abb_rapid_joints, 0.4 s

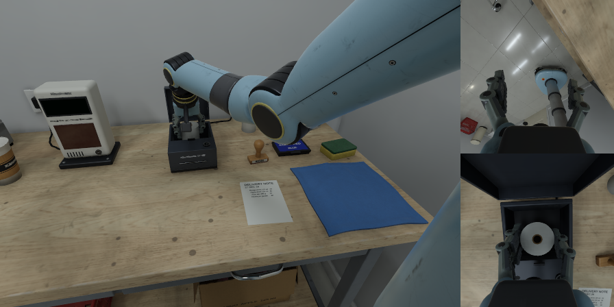R joints 38 24 52 5 -72 32, 609 -535 77, 28 -30 -91, -70 -71 1, 54. L joints 53 0 62 0 -115 0, 614 241 227, 0 0 -100, 0 -100 0, 104. Torso joints 629. Camera 123 -73 428, 48 -68 -55, -81 -58 0
T_ROB_R: MoveAbsJ [38.0,23.6,52.1,5.0,-71.8,32.2], vmax, fine, tool0;
T_ROB_R: g_MoveTo 53.8;
T_ROB_L: MoveAbsJ [53.3,0.0,61.8,0.0,-115.0,0.0], vmax, fine, tool0;
T_ROB_L: g_MoveTo 104.0;
Set_torso [629.4];

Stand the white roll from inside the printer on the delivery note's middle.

T_ROB_R: MoveAbsJ [34.4,27.2,70.7,8.4,-87.1,34.4], vmax, fine, tool0;
T_ROB_R: g_MoveTo 44.6;
T_ROB_L: MoveAbsJ [53.2,0.0,62.0,-0.1,-115.0,0.0], vmax, fine, tool0;
